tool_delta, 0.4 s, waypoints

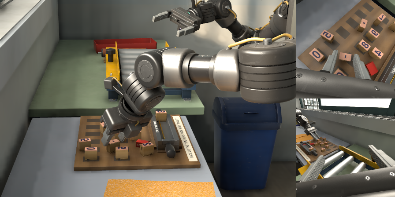R 75 292 1610, -71 13 -70, -70 -30 65, 110. L -76 477 1047, -35 79 50, 82 0 57, 39. Base. Camera 512, 1 33 94, 100 -2 0

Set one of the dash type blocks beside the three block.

R500500500 L497499504500500500500 B500500500
